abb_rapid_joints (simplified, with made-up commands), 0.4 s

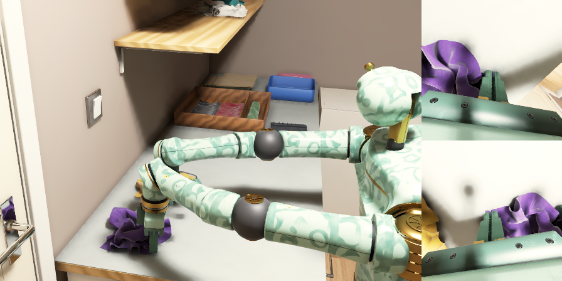R joints 100 3 -78 38 107 -102 49, 708 -81 15, 13 4 -99, -29 96 0, 2. L joints 104 -3 -92 33 121 -104 84, 686 56 14, 5 0 -100, -28 96 -1, 4. Torso joints 194. Base. Camera 375 998 740, 16 -91 -39, -98 -19 3
T_ROB_R: MoveAbsJ [99.6,2.6,-78.3,37.7,106.7,-102.3,49.2], v10, fine, tool0;
T_ROB_R: g_MoveTo 2.4;
T_ROB_L: MoveAbsJ [103.9,-2.7,-91.6,32.5,121.3,-103.8,84.0], v10, fine, tool0;
T_ROB_L: g_MoveTo 3.7;
Set_torso [193.7];
Set_base [0.0,0.0,0.0];

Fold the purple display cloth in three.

T_ROB_R: MoveAbsJ [100.4,4.3,-78.5,41.2,107.2,-104.2,52.2], v40, fine, tool0;
T_ROB_R: g_MoveTo 3.1;
T_ROB_L: MoveAbsJ [105.2,0.8,-91.7,39.5,121.5,-104.4,87.6], v80, fine, tool0;
T_ROB_L: g_MoveTo 3.5;
